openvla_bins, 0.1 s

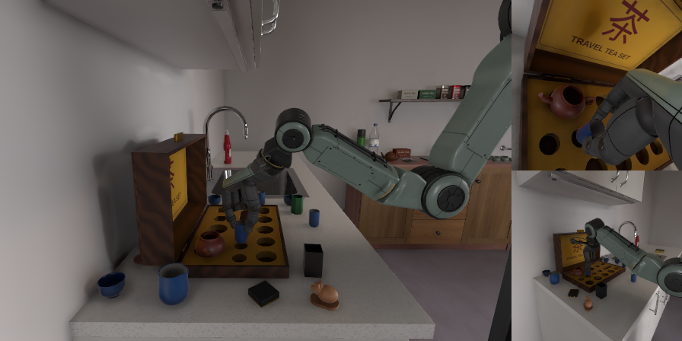R -36 129 634, -1 97 23, -78 -15 61, 12, tips 20 34 148, 21 77 150, 8 54 76, -14 51 67. Base. Camera 354, 0 -97 -23

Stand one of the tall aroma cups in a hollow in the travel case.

128 132 129 130 130 128 0 128 128 128 128 128 128 128 128 128 128 128 128 128 128 128
